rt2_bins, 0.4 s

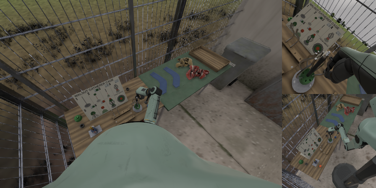R 622 -51 137, 8 8 -99, 72 68 12, 0, tips 20 47 148, 23 64 150, 8 54 76, -14 52 67. Base. Camera 101 -7 979, 55 -6 -83, -10 -99 0

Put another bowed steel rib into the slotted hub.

0 128 128 124 128 128 128 255 128 128 128 128 128 128 128 128 128 128 128 128 128 128 128
